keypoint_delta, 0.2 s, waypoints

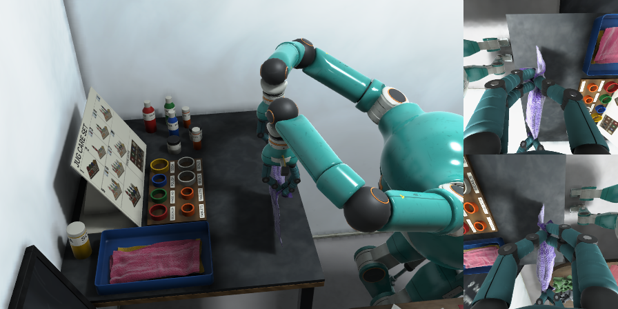R 95 886 1187, 0 100 -1, 100 0 3, 0, tips 0 1 143, 12 16 145, -12 15 146. L 98 886 993, -1 100 0, -100 -1 -3, 0, tips 0 -2 143, 12 -16 146, -12 -17 145. Base. Camera 1110, -2 61 79, 100 3 0

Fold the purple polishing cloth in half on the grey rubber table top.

R510502502500500498500500500t500508496i500493497m500493497 L518502501502500499502500501t500492495i500510496m500506498 B500500500
